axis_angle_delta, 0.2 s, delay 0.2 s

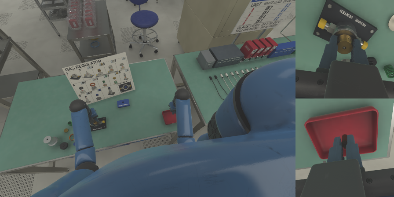R 342 -329 71, 0 0 -100, -17 -99 0, 11. L 488 194 70, 0 0 -100, -16 99 0, 27. Base. Camera 90 -26 882, 45 -19 -87, -39 -92 0

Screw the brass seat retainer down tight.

right position: 0.0 0.0 0.0; gripper: 0.0
left position: 0.0 0.0 -0.1; rotation: -0.12 0.07 0.99 0.3; gripper: 3.8
base: 0.0 0.0 0.0
